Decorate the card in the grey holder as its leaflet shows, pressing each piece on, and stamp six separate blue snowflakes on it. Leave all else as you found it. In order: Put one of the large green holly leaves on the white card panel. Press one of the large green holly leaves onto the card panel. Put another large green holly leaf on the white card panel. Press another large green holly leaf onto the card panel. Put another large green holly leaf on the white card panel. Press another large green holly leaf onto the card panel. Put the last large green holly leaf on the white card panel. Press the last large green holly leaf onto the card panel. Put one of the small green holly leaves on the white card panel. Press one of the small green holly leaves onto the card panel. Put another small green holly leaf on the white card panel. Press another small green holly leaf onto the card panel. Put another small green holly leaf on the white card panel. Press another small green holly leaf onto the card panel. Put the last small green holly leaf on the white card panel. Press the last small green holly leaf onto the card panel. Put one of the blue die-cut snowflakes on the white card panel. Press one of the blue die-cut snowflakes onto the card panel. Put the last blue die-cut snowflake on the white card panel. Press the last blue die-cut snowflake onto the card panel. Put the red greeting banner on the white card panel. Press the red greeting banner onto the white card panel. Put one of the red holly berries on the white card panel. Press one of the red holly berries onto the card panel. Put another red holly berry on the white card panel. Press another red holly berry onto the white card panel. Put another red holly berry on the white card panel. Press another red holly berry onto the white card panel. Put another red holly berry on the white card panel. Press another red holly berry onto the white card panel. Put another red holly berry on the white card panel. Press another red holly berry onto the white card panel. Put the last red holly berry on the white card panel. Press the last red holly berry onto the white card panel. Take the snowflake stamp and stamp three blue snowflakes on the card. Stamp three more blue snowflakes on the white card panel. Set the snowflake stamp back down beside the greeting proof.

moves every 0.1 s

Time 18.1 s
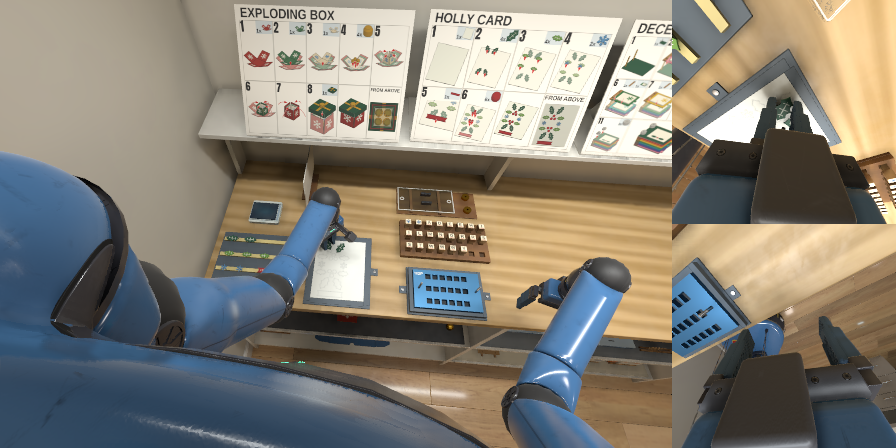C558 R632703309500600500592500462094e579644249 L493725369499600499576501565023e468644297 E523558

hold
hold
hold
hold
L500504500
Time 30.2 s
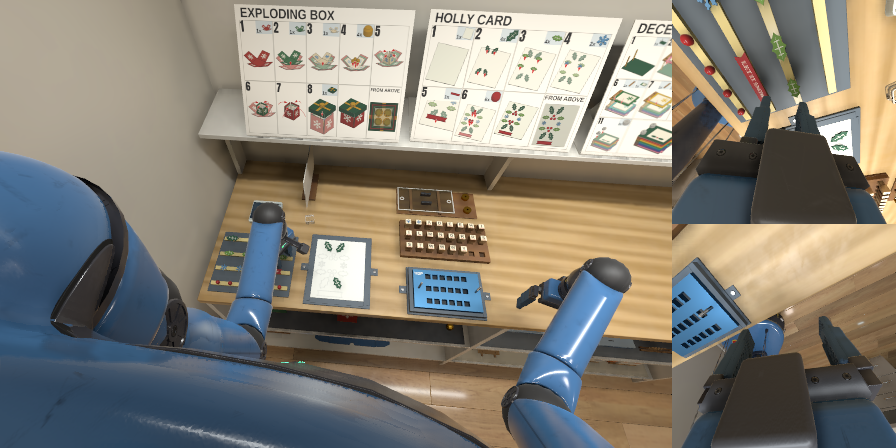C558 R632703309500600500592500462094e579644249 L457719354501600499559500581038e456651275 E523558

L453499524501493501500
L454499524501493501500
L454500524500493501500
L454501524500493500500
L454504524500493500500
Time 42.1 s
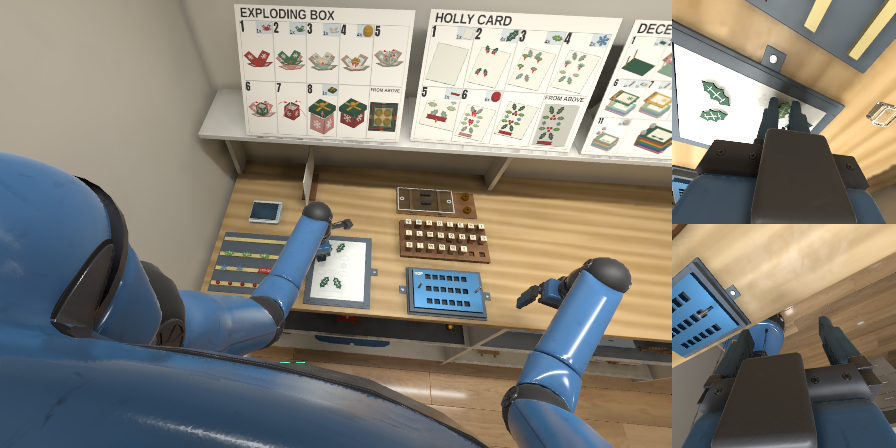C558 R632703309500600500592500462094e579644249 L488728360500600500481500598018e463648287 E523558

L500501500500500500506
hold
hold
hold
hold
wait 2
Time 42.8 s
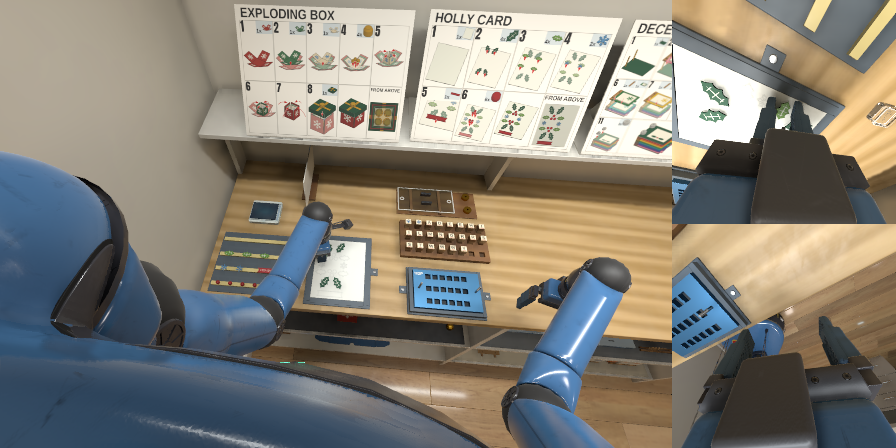C558 R632703309500600500592500462094e579644249 L488728360500600500481500598024e464648287 E523558

L500496499
L500492498
L501495492
L503500486
L502504489
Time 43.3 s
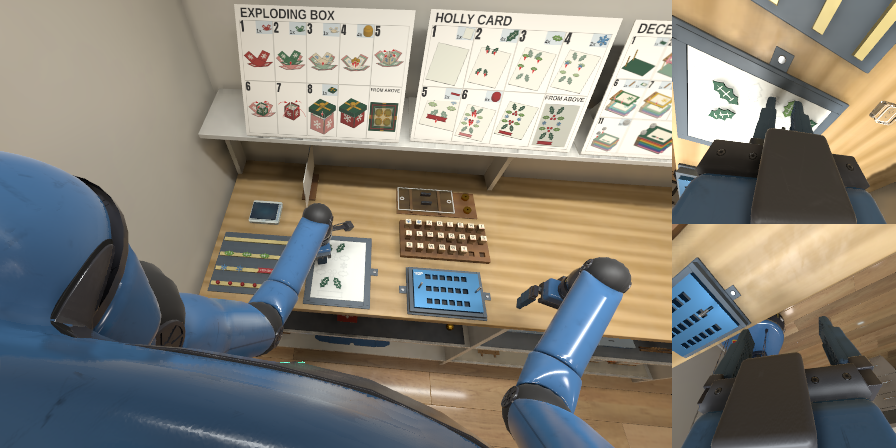C558 R632703309500600500592500462094e579644249 L489726357500600500481500598024e463649283 E523558

L500506496
hold
hold
hold
L500502500
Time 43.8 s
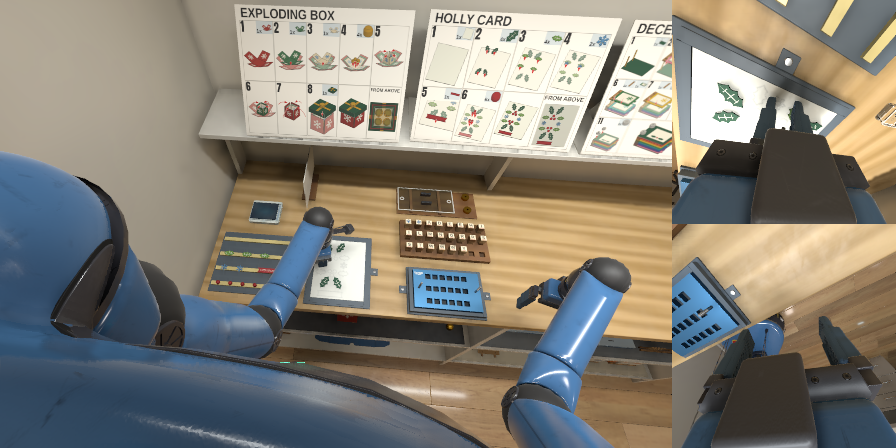C558 R632703309500600500592500462094e579644249 L489727356500600500481500598024e463649283 E523558

L500496500
L498490500499501500508
L487486501500507500500
L474486502500513500500
L463488502500515500500
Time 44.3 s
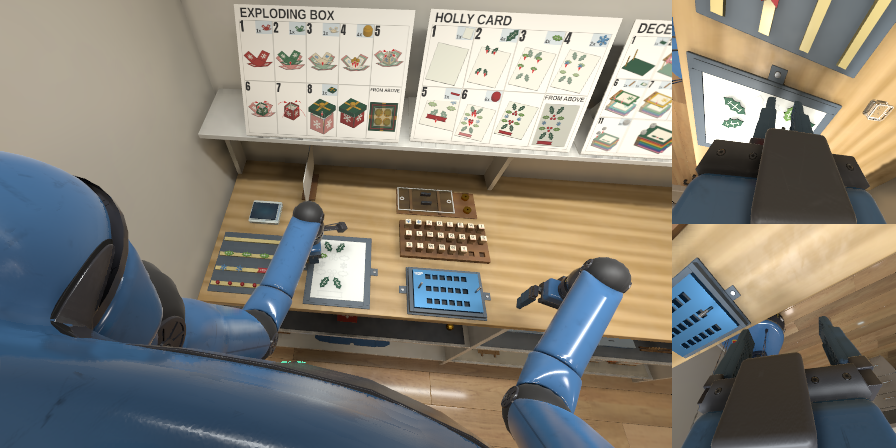C558 R632703309500600500592500462094e579644249 L481721357500600500494500600024e460650280 E523558

L455491503500515500500
L451495503500515500500
L452497504500516500500
L452500504500516501500
L453504504500515501500
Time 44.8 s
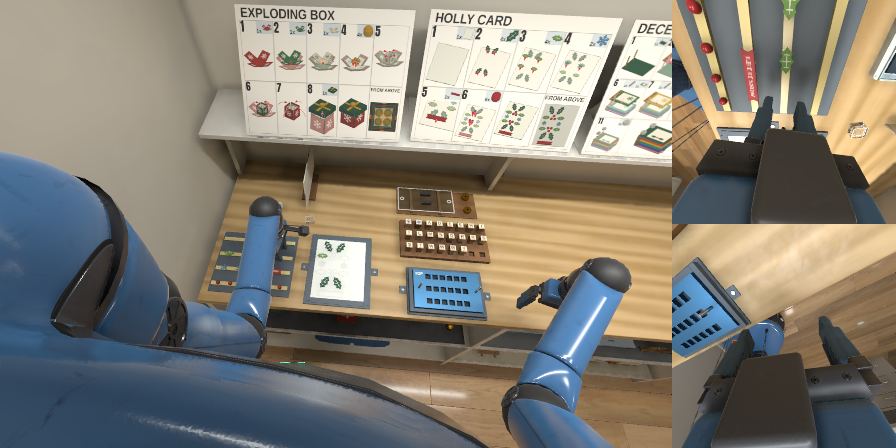C558 R632702309500600500592500462094e579644249 L454719358501600500524500597032e456650279 E523558

L462507503500513501500
L473507502500511501500
L486505501500506501500
L496502500500502500500
hold
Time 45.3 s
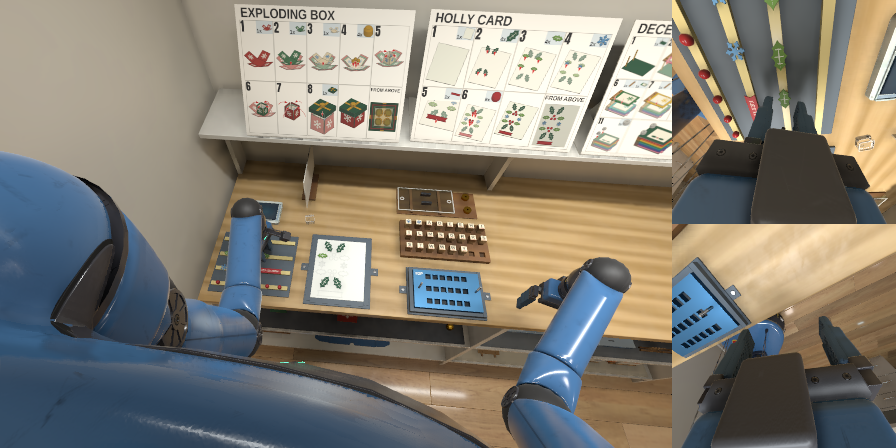C558 R632702309500600500592500462094e580644249 L444722359501600500537500593032e453650281 E523558

hold
hold
hold
L500505500500499500500
L500511500500498500500
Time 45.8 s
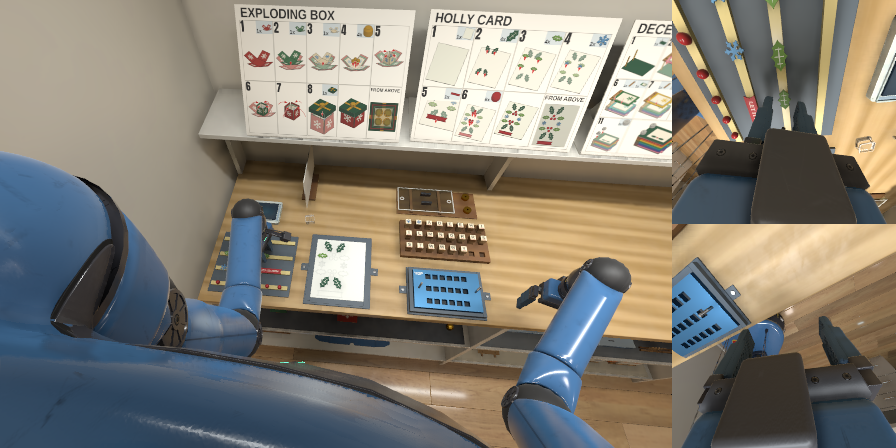C558 R632702309500600500592500462094e579644249 L444724359500600500536500593032e453650281 E523558

L500510500
L500506500
L500503500
hold
hold
L500499500500500500468
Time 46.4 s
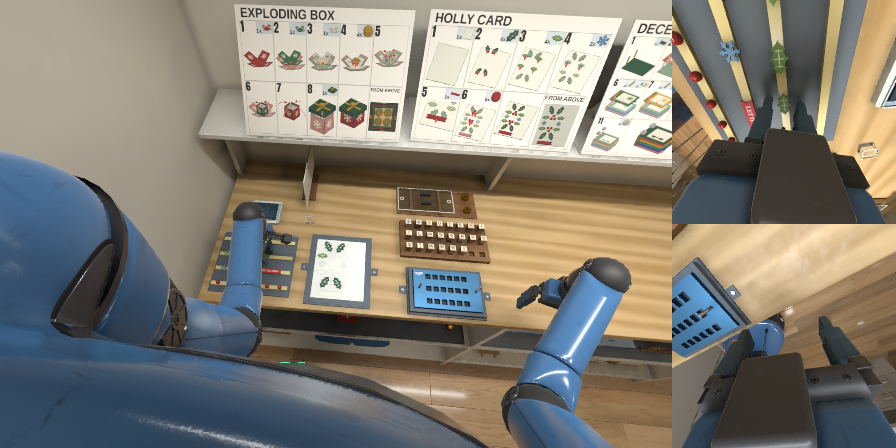C558 R632703309500600500592500462094e579644249 L444726359500600500535500594032e453650282 E523558

hold
hold
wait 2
L500500500
hold
hold
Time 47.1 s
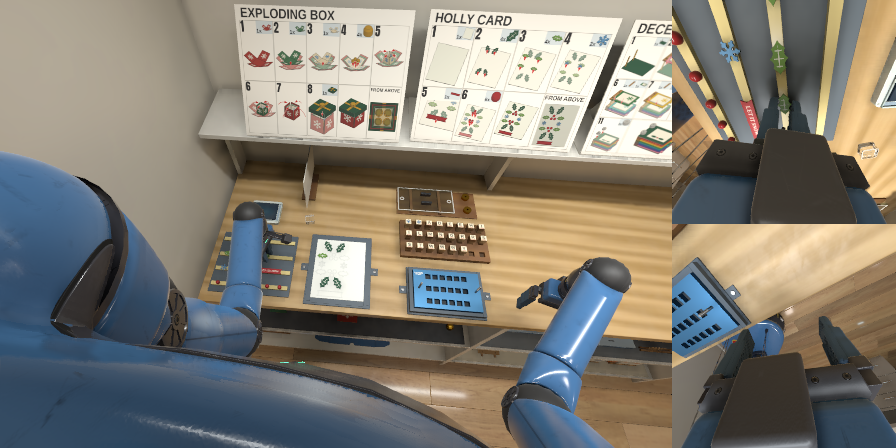C558 R632703309500600500592500462094e579644249 L444726359500600500535500594018e453650282 E523558

L500493500
L502487500
L512488499
L524490499
L536491499
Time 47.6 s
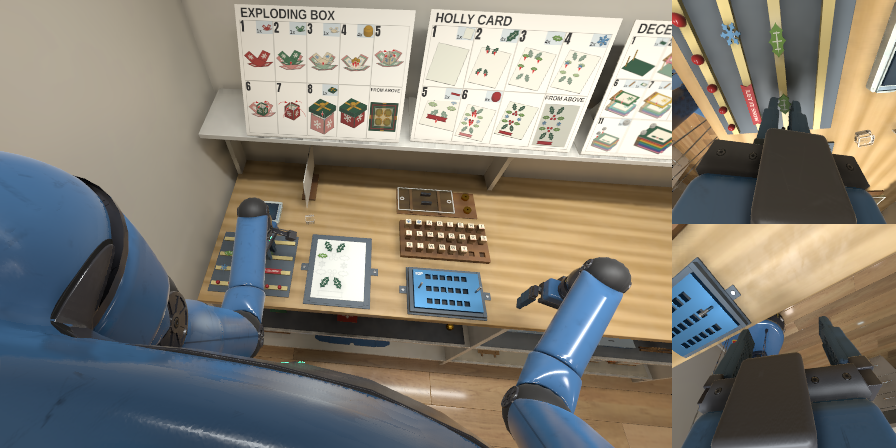C558 R632702309500600500592500462094e580644249 L450721359500600500535500594018e455650280 E523558

L544493499
L546495500
L546498500
L546500499
L546501499
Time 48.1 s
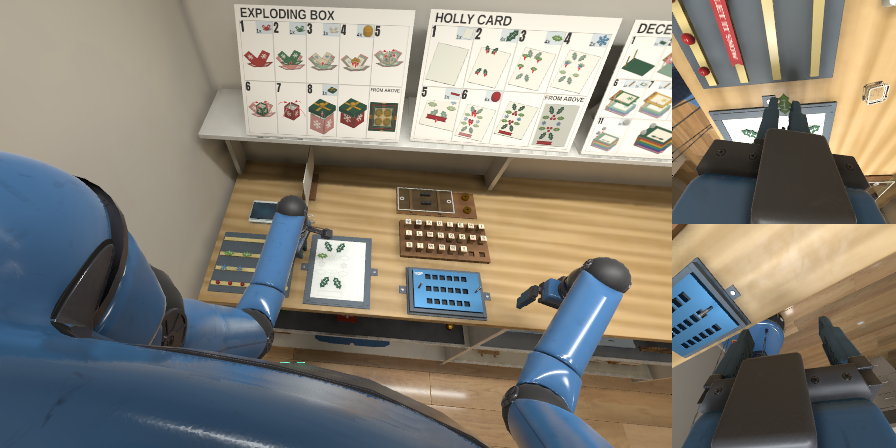C558 R632703309500600500592500462094e579644249 L475719359500600500535500594018e459650281 E523558

L546502499
L547503500
L547506500
L545509500
L536510499
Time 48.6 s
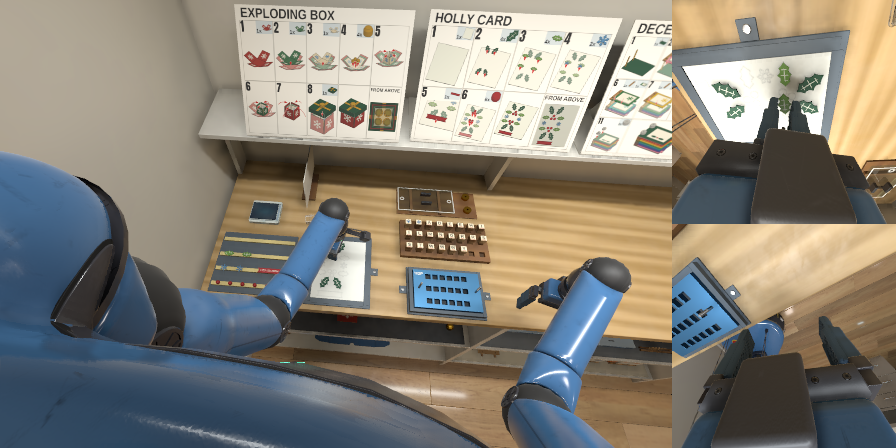C558 R632703309500600500592500462094e579644249 L501722359500600500535500594018e467648288 E523558

L525508499
L513504500
L504501500500500500500
hold
hold
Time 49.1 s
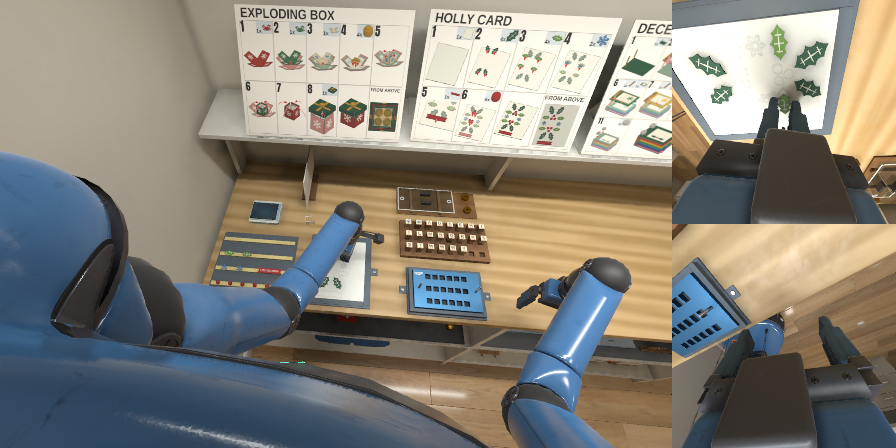C558 R632703309500600500592500462094e579644249 L508725358500600500535500594018e471646291 E523558

L499504500
L499508500
L499507500500501500500
L500504500500501500510
L500501500500500500506
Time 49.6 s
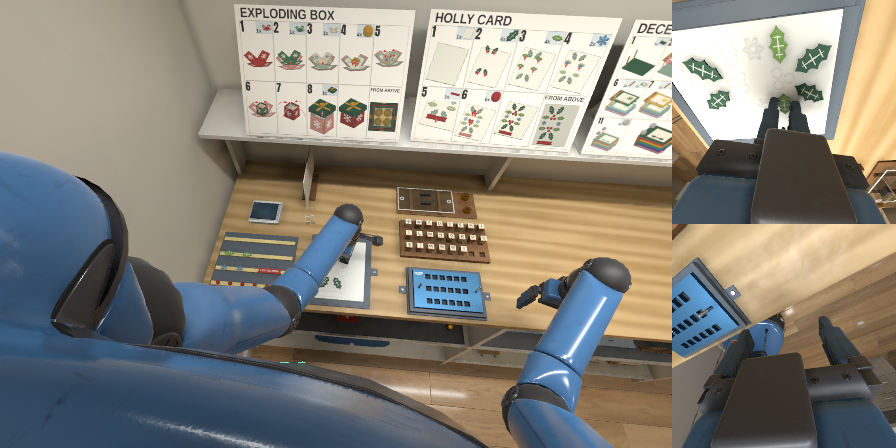C558 R632703309500600500592500462094e579644249 L508728358500600500536500593018e471646291 E523558

hold
hold
hold
L500500500
hold
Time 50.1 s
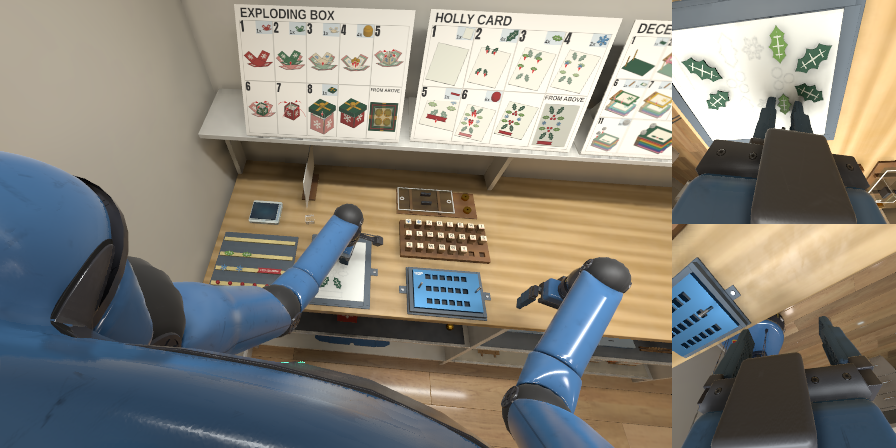C558 R632703309500600500592500462094e579644249 L508728358500600500536500593024e471646291 E523558

hold
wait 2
L500496500
L499492499
L497495492
L495500486
